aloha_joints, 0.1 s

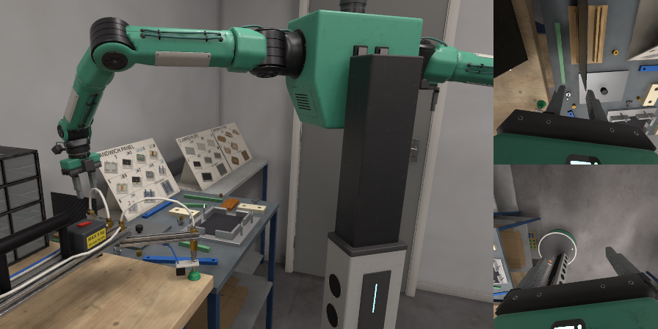R joints 110 111 -97 137 -86 103 -133, 285 -486 462, 0 0 -100, -35 -94 0, 110. L joints 77 98 -119 76 -69 53 12, 283 778 188, 0 -10 -99, 68 -73 8, 40. Torso joints 920. Base. Camera -882 582 550, 93 -28 -24, -28 -96 2
[1.349, 1.704, -2.077, 1.326, -1.209, 0.925, 0.201, 0.37, 1.921, 1.938, -1.693, 2.385, -1.501, 1.804, -2.323, 1.00, 0.920, 0.000, 0.000, 0.000]

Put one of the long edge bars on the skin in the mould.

[1.342, 1.652, -2.163, 1.174, -1.065, 0.842, 0.189, 0.37, 1.921, 1.936, -1.692, 2.384, -1.500, 1.805, -2.322, 1.00, 0.919, 0.000, 0.000, 0.000]
